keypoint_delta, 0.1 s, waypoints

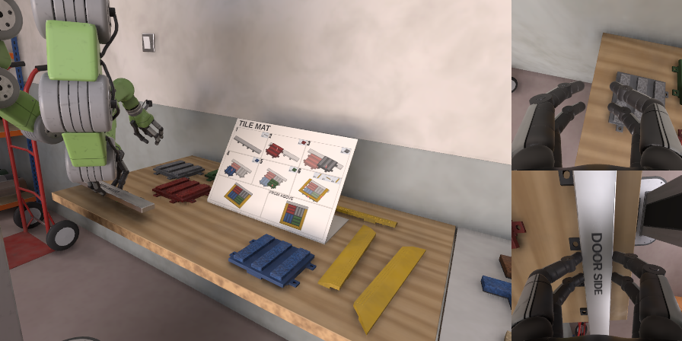R -438 397 962, 0 100 -1, -59 -1 -81, 39, tips 18 -26 147, 18 29 146, -18 29 147, -18 -26 146. L -409 322 1347, 26 81 53, 91 -3 -41, 36, tips 19 26 147, 18 -26 146, -18 -25 146, -18 26 146. Base. Camera 1227, 2 31 95, 100 -6 0

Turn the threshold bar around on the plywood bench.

R499524502489501490509501512t500517495i500474491m500474491r500523492 L500500500495500501503499497t500499500i500500500m500500500r500501500 B500500500
